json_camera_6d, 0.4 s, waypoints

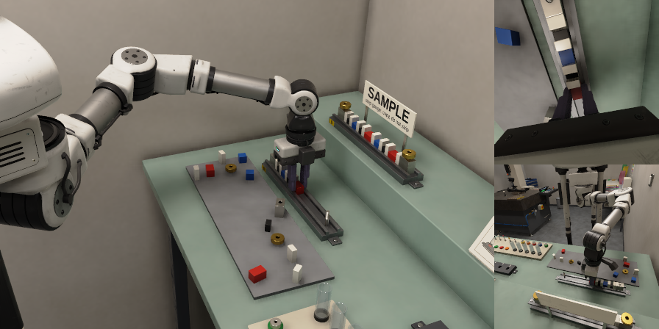R 121 45 1301, 0 85 52, 93 -20 32, 19. Base. Camera 751, 1 -85 -52
{"arm": {"position": [0.121, 0.045, 1.301], "rotation": [-0.380, -0.479, 0.791, 0.925, -0.199, 0.323], "gripper": 0.019}, "base": [0.000, 0.000, 0.000]}

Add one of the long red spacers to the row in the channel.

{"arm": {"position": [0.120, 0.046, 1.302], "rotation": [-0.381, -0.481, 0.790, 0.925, -0.202, 0.323], "gripper": 0.032}, "base": [0.000, 0.000, 0.000]}
